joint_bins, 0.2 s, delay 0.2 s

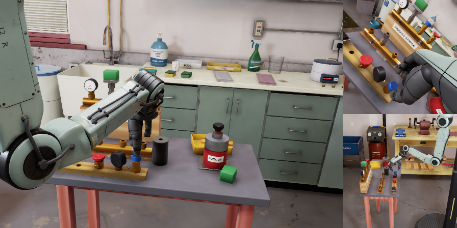R joints 11 -1 107 25 -77 -42, 538 13 109, 1 1 -100, 85 52 1, 49, tips 19 22 149, 31 90 150, 8 90 150, -13 49 79. Torso joints 835. Base. Camera -210 -403 530, 87 35 -34, 39 -92 5

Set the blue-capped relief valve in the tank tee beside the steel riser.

128 127 122 129 133 124 85 128 130 128 128 126 128 128 125 128 128 128 128 128 128 128 128
